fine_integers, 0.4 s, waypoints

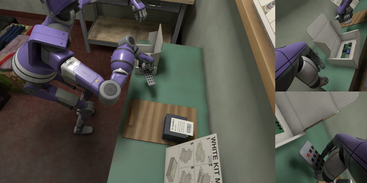R 532 -139 888, 9 -38 -92, 98 21 1, 21, tips 14 23 124, 15 74 125, 6 45 63, -10 43 56. L 522 303 947, 12 -17 -98, -59 78 -21, 21, tips 15 -29 124, 21 -64 125, 4 -65 125, -12 -65 122. Base. Camera 375 -833 1674, 9 58 -81, 99 -9 5
53164,-13944,88838,17641,21834,-3473,2114,1384,2304,12412,1489,7370,12525,634,4467,6305,-997,4279,5568,52190,30273,94670,-9820,29006,-3079,2070,1533,-2876,12450,2099,-6437,12506,402,-6454,12502,-1238,-6521,12152,0,0,0

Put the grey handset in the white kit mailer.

49343,-4536,88712,20830,19361,-4255,672,1611,4843,11629,1814,4857,11812,636,4471,6299,-994,4243,5628,52194,30279,94666,-9821,29007,-3101,2076,1544,-2840,12450,2097,-6441,12504,410,-6529,12547,-1219,-6494,12131,0,0,0
